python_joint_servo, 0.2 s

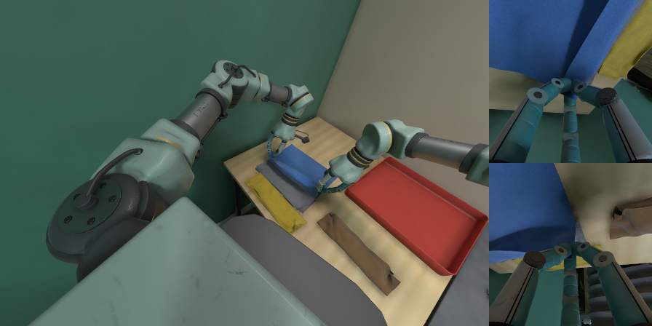R joints 98 8 -116 79 -79 74 8, 490 29 92, -22 20 -95, -86 -50 10, 0, tips 0 -6 148, 6 3 149, -10 5 149. L joints 94 27 -120 63 -99 104 -139, 538 262 69, -34 8 -94, -70 -69 20, 0, tips 0 7 148, 7 -2 149, -8 -5 149. Torso joints 362. Base. Camera 87 50 592, 49 41 -77, 64 -77 0
right.servo_j([1.703, 0.147, -2.027, 1.372, -1.380, 1.293, 0.142])
right.gripper.move(0.000)
right.move_thumb(0.000, -0.006, 0.148)
right.move_index(0.006, 0.003, 0.149)
right.move_middle(-0.010, 0.005, 0.149)
left.servo_j([1.638, 0.465, -2.087, 1.103, -1.736, 1.818, -2.429])
left.gripper.move(0.000)
left.move_thumb(0.000, 0.007, 0.148)
left.move_index(0.007, -0.002, 0.149)
left.move_middle(-0.008, -0.005, 0.149)
torso.move(0.362)
base.move(0.000, 0.000, 0.000)

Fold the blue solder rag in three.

right.servo_j([1.678, 0.131, -2.024, 1.294, -1.363, 1.327, 0.052])
right.gripper.move(0.006)
right.move_thumb(0.000, 0.007, 0.141)
right.move_index(-0.012, -0.007, 0.137)
right.move_middle(0.010, -0.006, 0.137)
left.servo_j([1.621, 0.459, -2.083, 1.072, -1.730, 1.811, -2.443])
left.move_thumb(0.000, -0.002, 0.144)
left.move_index(-0.005, 0.003, 0.143)
left.move_middle(0.003, 0.002, 0.143)
